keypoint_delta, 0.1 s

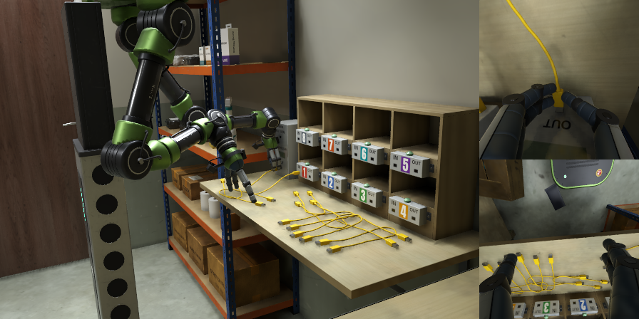R -10 417 1294, 24 97 11, -42 0 91, 126, tips 0 -75 146, 12 74 147, -12 74 147. L 137 489 1864, 16 98 -10, -25 14 96, 8, tips 0 12 143, 12 -12 146, -12 -14 146. Base. Camera 1402, -1 23 97, 100 5 0

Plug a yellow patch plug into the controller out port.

R500500500t500500500i500500500m500500500 L504500503502498492499501507t500482491i500516493m500516493 B500500500
